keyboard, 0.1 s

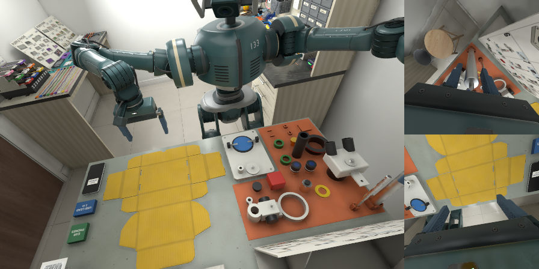R -239 421 423, 0 100 0, -99 0 -15, 110. L 454 477 248, 0 100 0, -78 0 -63, 43. Base. Camera 667, -10 73 68, 99 14 0

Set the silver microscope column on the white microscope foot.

L> x40
